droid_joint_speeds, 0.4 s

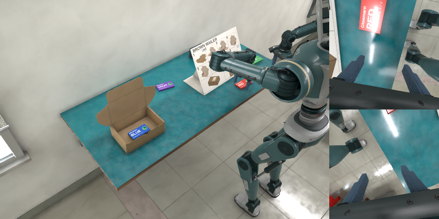R joints 93 65 -111 131 78 -76 -8, 325 -244 129, 0 -1 -100, 97 -25 0, 72. L joints 86 18 -109 104 82 -73 -4, 379 29 87, -1 2 -100, -100 3 1, 83. Torso joints 444. Base. Camera -317 1146 1128, 55 -43 -71, -61 -79 0

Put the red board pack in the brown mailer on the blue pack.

[0.00, -0.01, 0.00, 0.00, 0.00, 0.00, 0.01, 0.34, -0.09, -0.57, 0.05, -0.64, 0.12, -0.02, -0.13, 0.25, 0.000, 0.000, 0.000, 0.000]
